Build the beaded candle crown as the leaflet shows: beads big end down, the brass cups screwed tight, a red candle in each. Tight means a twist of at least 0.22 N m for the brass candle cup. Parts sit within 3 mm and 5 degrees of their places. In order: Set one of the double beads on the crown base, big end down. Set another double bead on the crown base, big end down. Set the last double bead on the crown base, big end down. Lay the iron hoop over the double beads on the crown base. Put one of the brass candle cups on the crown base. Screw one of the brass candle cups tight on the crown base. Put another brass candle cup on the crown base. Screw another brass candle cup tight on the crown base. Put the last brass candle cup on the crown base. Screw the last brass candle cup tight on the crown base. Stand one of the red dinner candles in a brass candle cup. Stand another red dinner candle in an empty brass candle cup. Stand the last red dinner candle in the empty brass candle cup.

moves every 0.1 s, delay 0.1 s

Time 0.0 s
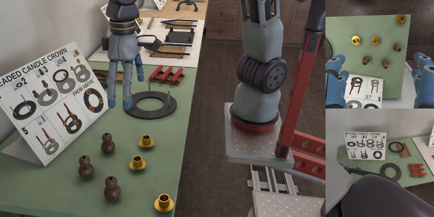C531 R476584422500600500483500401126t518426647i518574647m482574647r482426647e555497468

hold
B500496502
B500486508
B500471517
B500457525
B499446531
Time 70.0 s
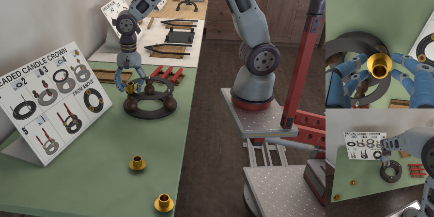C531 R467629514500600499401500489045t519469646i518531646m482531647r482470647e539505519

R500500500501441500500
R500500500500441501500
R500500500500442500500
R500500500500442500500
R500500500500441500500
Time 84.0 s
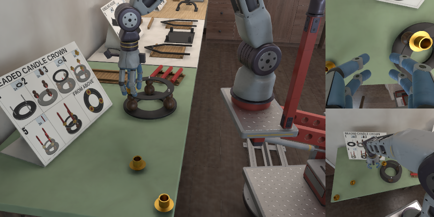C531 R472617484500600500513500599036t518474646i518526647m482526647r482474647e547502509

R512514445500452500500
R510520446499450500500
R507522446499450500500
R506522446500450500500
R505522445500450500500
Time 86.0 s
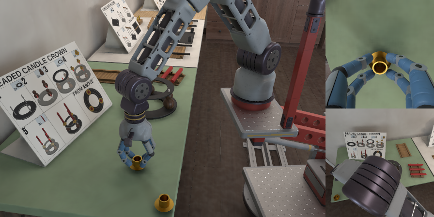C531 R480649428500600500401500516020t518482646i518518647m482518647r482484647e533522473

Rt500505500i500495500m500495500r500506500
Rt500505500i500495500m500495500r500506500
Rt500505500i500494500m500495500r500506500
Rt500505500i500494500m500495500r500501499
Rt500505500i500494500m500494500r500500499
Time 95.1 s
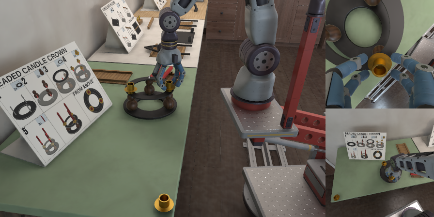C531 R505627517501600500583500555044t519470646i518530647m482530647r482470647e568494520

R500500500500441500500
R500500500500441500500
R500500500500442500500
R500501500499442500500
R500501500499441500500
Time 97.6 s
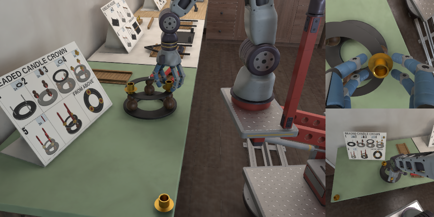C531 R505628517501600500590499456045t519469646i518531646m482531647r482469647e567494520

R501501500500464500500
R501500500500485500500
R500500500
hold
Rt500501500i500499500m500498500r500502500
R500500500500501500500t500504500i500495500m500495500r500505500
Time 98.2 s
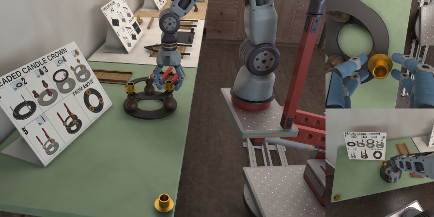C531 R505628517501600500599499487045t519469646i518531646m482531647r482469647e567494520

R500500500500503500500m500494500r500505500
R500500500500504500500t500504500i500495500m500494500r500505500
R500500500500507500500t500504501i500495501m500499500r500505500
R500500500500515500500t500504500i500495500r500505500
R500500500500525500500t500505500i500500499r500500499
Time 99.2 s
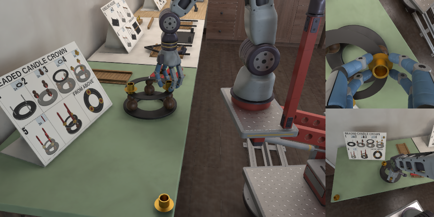C531 R505628517500600500561499421028t519480647i518524646m482526647r482477647e567494520

R499502500500563500500t500505499i500490498m500491498r500509498
R499502500500562500500t500505498i500489497m500490497r500511497
R499502500500562500500t500506498i500487496m500488497r500512496
R499502500500562500500r500513496
R499502500500562500500
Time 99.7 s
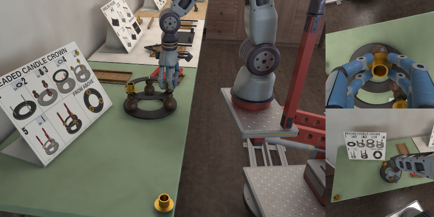C531 R505628517501600500448500415023t519482646i518521646m482522646r482479646e567494520

R499502500500562500500
R499502501500562500500
R499502501500563500500
R499502501500563500500
R499502500500562500500
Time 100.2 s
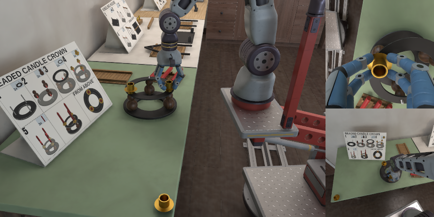C531 R505628517501600500400501508023t519481646i518521646m482521646r482479646e567494520

R500502500500562500500
R500502500500562500500
R500502501500562500500
R500502501500562500500
R500502500500562500500
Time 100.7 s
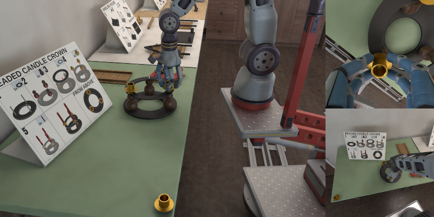C531 R505628517501600499460501592023t519481646i518520646m482521646r482478646e567494520

R499502500500562500500
R499502500501563500500
R499502500501563500500
R499502500500562500500
R499502500500562500500
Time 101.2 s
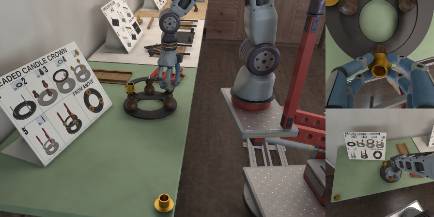C531 R505628517501600500563500577023t519482646i518521646m482521646r482479646e567494520

R499502500501558500500
R499502500501538500500
hold
R499502501500503500500
hold
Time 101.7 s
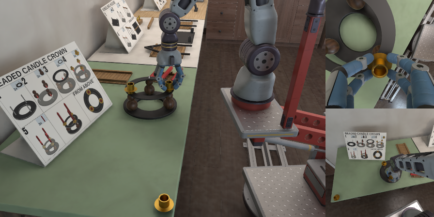C531 R505628517501600500598499522023t519482646i518521646m482521646r482479646e567494520

Rm500489496
R499502500500497501500t499502499i500493498m500493498r500508498
R499502500500495501500t499494500i500502499m500502499r500498499
R499502501500490500500t500488501i500509500m500508500r500491500
R499502501500483500500t500488502i500510501m500510501r500490501
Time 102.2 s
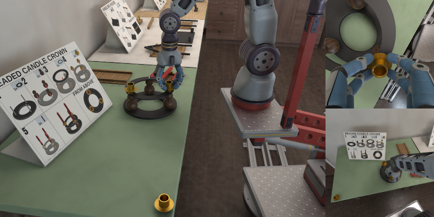C531 R505628517500600499597500525027t518479645i518522646m482522646r482479646e567494520

R500501500500467500500t500492501i500509501m500510501
R501500500500451501500t500498500i500503501m500504501
R500500500500443501500r500499500
R500500500500441500500m500499500
R499500500500441500500
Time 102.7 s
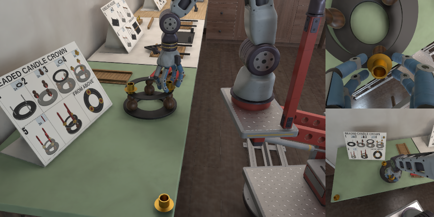C531 R505628517500600499564500577046t519469647i518531647m482532647r482469647e567494520

R500500500500441500500
R500500500500442500500
R500500500500441500500
R500500500500441500500
R500500500500441500500
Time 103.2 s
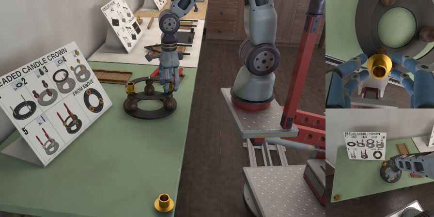C531 R505628517501600500467501594045t519469647i518531647m482531647r482469647e567495520

R500500500500442500500
R500500500499442500500
R500500500499441500500
R500500500500441500500
R500500500500441500500
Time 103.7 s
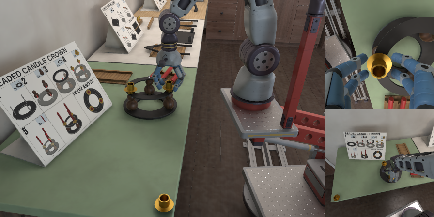C531 R505628517501600499400501510045t519469647i518531647m482531647r482469647e567495520

R500500500500442500500
R500500500500442500500
R500500500500441500500
R500500500500441500500
R500500500500441500500
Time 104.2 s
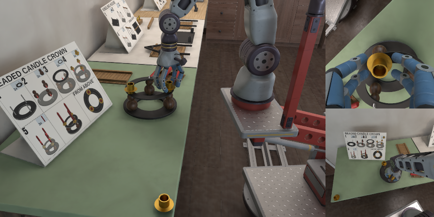C531 R505628517501600500440500420045t519469647i518531647m482531647r482469647e567495520

R500500500500441500500
R500500500500441500500
R500500500500442500500
R500500500500442500500
R500500500500441500500
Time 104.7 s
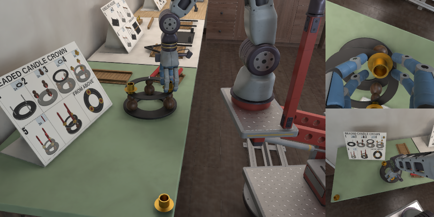C531 R505628517501600500529500404045t519469647i518531647m482531647r482469647e567495520

R500500500500441500500
R500500500500441500500
R500500500500445500500
R500500500500465500500
R500500500500486500500
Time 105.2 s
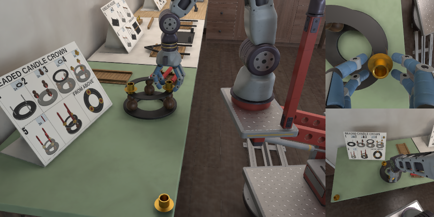C531 R505628517500600500597500474045t519469647i518531647m482531647r482469647e567495520

hold
hold
R500500500500501500500t500502500i500497500m500498500r500502500
R501500500500502500500t500505500i500494500m500495500r500505500
R501500500500504500500t500505500m500495500r500505500
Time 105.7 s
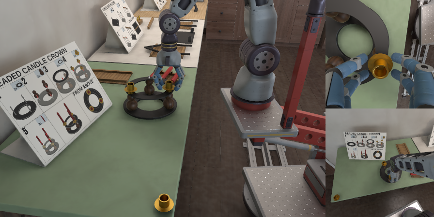C531 R505628517501600500599499486043t519471647i518529647m482530647r482470647e567495520

R500500500500507500500t500505500i500494500m500495500r500505500
R500500500500515500500t500505500i500494500m500495500r500505500
R500500500500525500500t500505500i500499500m500499500r500502500
R500501500500540500500t500501499i500496498m500497499r500502499
R500501500500553500500t500504498i500492497m500493498r500507498
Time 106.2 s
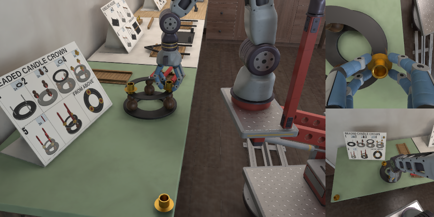C531 R505628517500600500591500459030t519478647i518524647m482525647r482476647e567494520

R500501500500561500500t500505498i500490497m500491497r500509497
R500501500500562500500t500505499i500491498m500491498r500509498
R499502500500562500500t500504499i500490497m500491498r500509498
R499502500500562500500t500505499i500488497m500489497r500511497
R499502500500563500500t500506498i500487496m500488496r500512496
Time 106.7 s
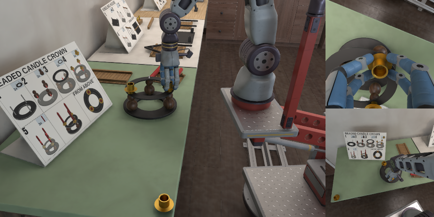C531 R505628517500600500499500400023t519482645i518520646m482522646r482478646e567494520

R499502500500562500500m500488497
R499502501500562500500
R499502501500562500500
R499502501500562500500
R499502501500562500500
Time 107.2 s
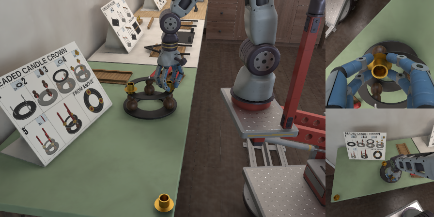C531 R505628516500600500411500454022t519482645i518520646m482522646r482478646e567494520

R500502501500562499500
R500502501500563499500
R500502501500563500500
R500502501500562500500
R501502501500562500500
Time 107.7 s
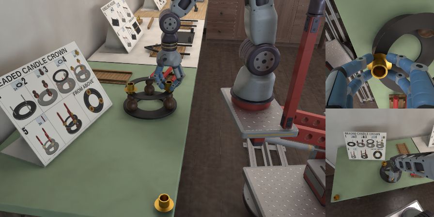C531 R505628517500600500418500558022t519481646i518520646m482521646r482478646e567494520

R501502501500562500500
R501502500500562500500
R501502500500562500500
R501502500500562500500
R500502500500562500500
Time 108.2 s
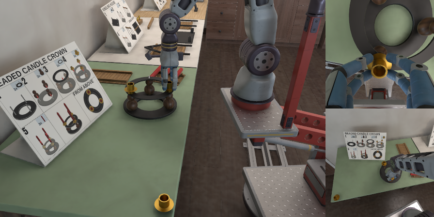C531 R505628517500600500513500599022t519481646i518520646m482521646r482478646e567494520

R500502500500562500500
R500502500500563500500
R500502500500563500500
R500502500500558500500
R500502500500538500500
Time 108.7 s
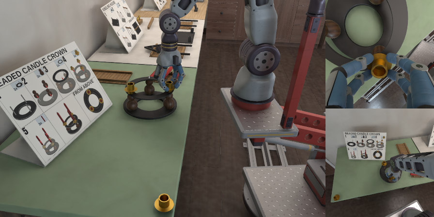C531 R505628517501600500590499544022t519481645i518520646m482521646r482478646e567494520

hold
hold
hold
R499502500500498500500t500504499i500490497m500491497r500511497
R499502500500496500500t500498500i500498499m500498499r500504499
R499502500500491500500t500491501i500507500m500506500r500495500
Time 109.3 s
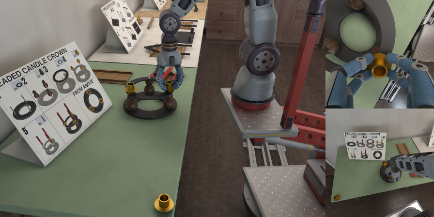C531 R505628517501600500597499524022t519481645i518520646m482521646r482478646e567495520

R500502500500483501500t500488502i500511501m500509501r500492501
R500502500500466501500t500489501i500512501m500510501r500490501
R500501500500451500500t500495500m500507501r500494501
R499500500500443500500t500499500i500502500m500502500r500498500
R500499500500442500500
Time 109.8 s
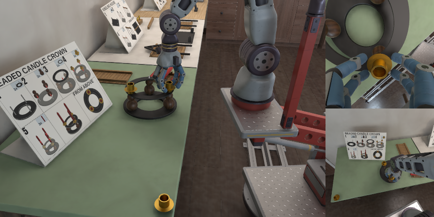C531 R505629517500600500578500563046t519469647i518531647m482531647r482470647e567495520

R500500500500442500500i500499500
R500500500500441500500
R500500500500441500500
R500500500500442500500
R500500500500442500500
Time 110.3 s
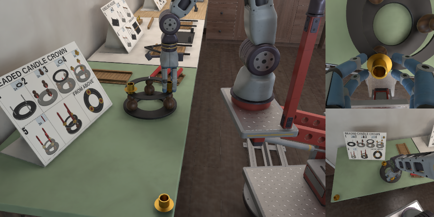C531 R505629517501600500476500597046t519469647i518531647m482531646r482469647e567495520

R500500500499441500500
R500500500499441500500
R500500500500442500500
R500500500500442500500
R500500500500441500500
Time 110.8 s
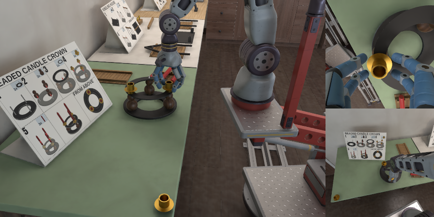C531 R505629517501600500405501530046t519469647i518531647m482531646r482469647e567495520

R500500500500441500500
R500500500500442500500
R500500500500442500500
R500500500500442500500
R500500500500441500500
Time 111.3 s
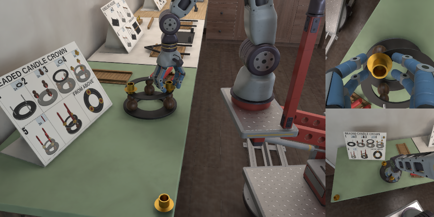C531 R505629517501600500425500434046t519469647i518531647m482531646r482469647e567495520

R500500500500441500500
R500500500500441500500
R500500500500442500500
R500500500500442500500
R500500500500442500500
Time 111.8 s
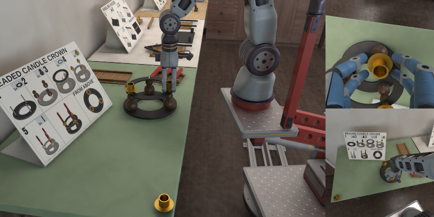C531 R505629517500600500508500400046t519469647i518531647m482531646r482469647e567495520

R500500500500441500500
R500500500500441500500
R500500500500441500500
R500500500500446500500
R500500500500465500500
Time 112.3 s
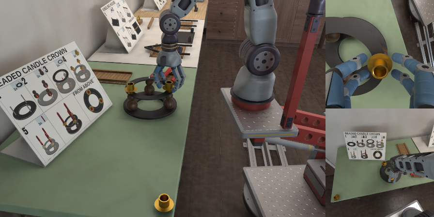C531 R505629517501600500594499465046t519469647i518531647m482531646r482469647e567495520

R500500500500485500500
hold
hold
R500500500500502500500t500502500i500498500m500498500r500502500
R500500500500503500500t500506500i500495500m500495500r500505500
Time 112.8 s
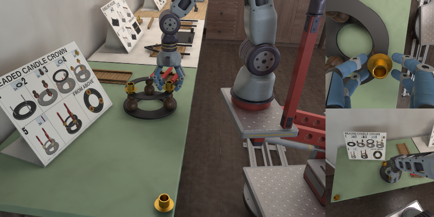C531 R505629517501600500599499486045t519469647i518531647m482531646r482470647e567495520

R500500500500504500500i500495500
R500500500500506500500t500506500i500495500m500495500r500505500
R500500500500515500500t500506500i500495500m500495500r500505500
R500500500500525500500t500501500i500495500m500500501r500505500
R500500500500540500500t500503499i500497499m500497499r500503499
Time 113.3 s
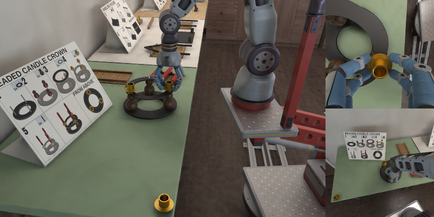C531 R505629517500600500595499470032t519477647i518525647m482525647r482476647e567495520

R500501500500553500500t500506497i500492497m500491497r500507497
R500501500500561500500r500506498
R500502500500562500500t500506498i500492498m500492498r500507498
R499502500500562500500i500491498m500491498r500508498
R499502500500562500500t500505499i500490497m500490497r500510497
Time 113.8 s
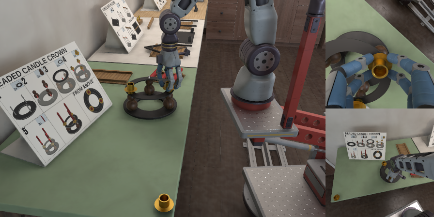C531 R505628517500600500531500405024t519482645i518521646m482522645r482479645e567494520

R499502500500563500500t500506499i500489497m500489497r500511497
R499502500500562500500
R499502500500562500500
R499502500500562500500m500489497
R499502500500562500500
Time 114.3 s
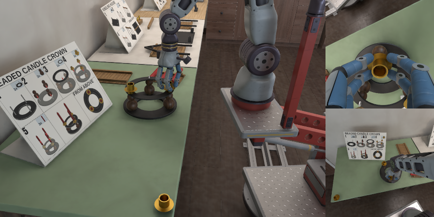C531 R505628517500600500430500429023t519482646i518521646m482522645r482479646e567495520

R499502501500562500500
R500502501500562500500
R500502501500563500500
R500502500500563500500
R500502500500562500500
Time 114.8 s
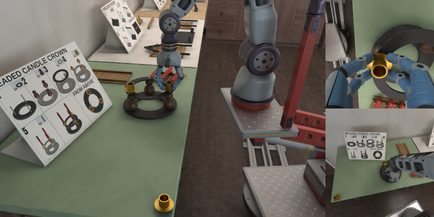C531 R505628517501600500402501519023t519482646i518521646m482521646r482478646e567495520

R500502500500562500500
R500502501500562500500
R500502500500562500500
R500502500500562500500
R500502500501562500500
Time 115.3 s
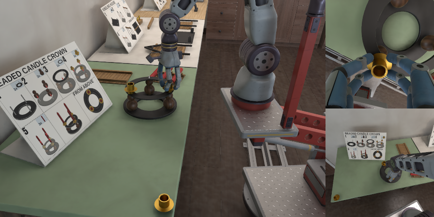C531 R505629517500600499481501598023t519482646i518521646m482521646r482478646e567495520

R500502500501562500500
R500502500500562500500
R500502500500562500500
R499502500500563500500
R499502500500559500500
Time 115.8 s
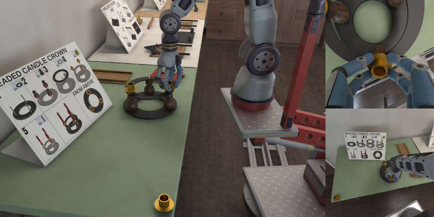C531 R505629517500600500578500562023t519482646i518521646m482521646r482478646e567495520

R499502500500538500500
R499502500500515500500
hold
R499502500500500500500
hold
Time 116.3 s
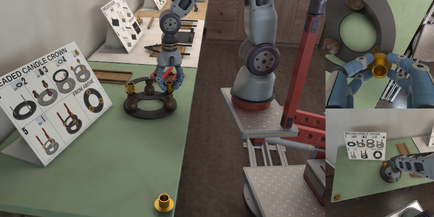C531 R505629517500600500598500522023t519482646i518521646m482521646r482479646e567495520

hold
R499502500500498500500t499501499i500494498m500494498r500507498
R499502500500496500500t499494500i500503500m500502500r500498500
R499502500500490500500t499488501i500509501m500508501r500492501
R500502500500483500500t500488501i500510501m500509501r500490501
R500502501500467500500i500510501m500510501
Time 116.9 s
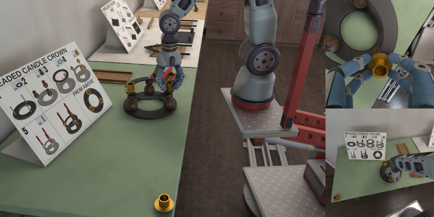C531 R505629517501600500594500534040t518472646i518527647m482527646r482473646e566495520

R500500500500452500500i500504500m500505500
R500500500500443500500i500501500m500501500r500499500
R500500500500442500500i500499500
R500500500500442500500
R500500500499442500500
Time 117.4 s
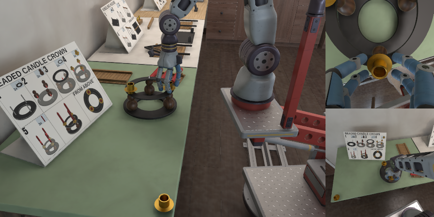C531 R505629517501600500538500592046t519469646i518531647m482531646r482469647e566495520

R500500500499441500500
R500500500500441500500
R500500500500442501500
R500500500500442500500
R500500500500442500500
